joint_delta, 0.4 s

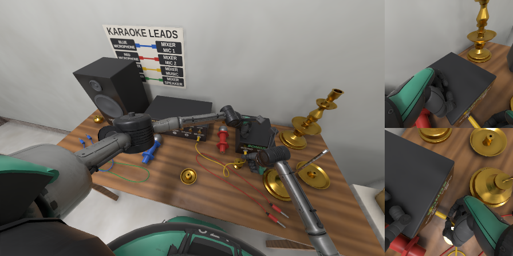R joints 6 20 -21 107 14 -85 122, 453 -144 28, 32 61 -72, 10 -78 -62, 2, tips 18 34 106, 18 60 108, 6 43 73, -10 41 65, -22 39 57. L joints 64 8 -82 65 49 -39 53, 555 -143 91, -10 -37 -92, -95 32 -3, 6, tips 20 -33 101, 18 -65 103, 6 -44 71, -10 -41 63, -22 -39 57. Torso joints 319. Base. Head 14 45. Camera 98 21 593, 65 17 -74, 24 -97 -1

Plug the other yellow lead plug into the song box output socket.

R504497498491499503499501t500500500i500500500m500500500r500500500l501500502 L486489491472505511489507t497506505i499498504m500500500r500500500l500500500 T499
